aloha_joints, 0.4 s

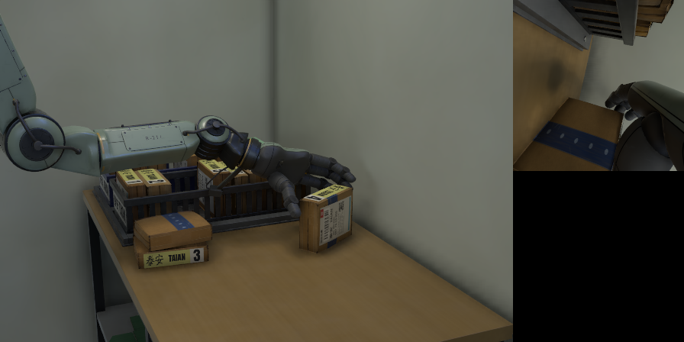R joints 1 12 78 -45 -35 -22, 723 -136 77, 32 -81 -49, 92 38 -2, 115, tips 18 -31 137, 27 144 137, 5 145 138, -16 145 133. Torso joints 678. Base. Camera -22 -1221 521, 46 84 -27, 88 -48 -1
[0.013, 0.202, 1.368, -0.786, -0.610, -0.377, 1.00, 0.018, -0.031, 0.137, 0.027, 0.144, 0.137, 0.005, 0.145, 0.138, -0.016, 0.145, 0.133, 0.678, 0.000, 0.000, 0.000]

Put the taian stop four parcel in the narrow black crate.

[0.094, 0.241, 1.477, -0.312, -0.801, -0.650, 1.00, 0.019, -0.032, 0.136, 0.028, 0.144, 0.137, 0.006, 0.145, 0.138, -0.016, 0.145, 0.133, 0.678, 0.000, 0.000, 0.000]
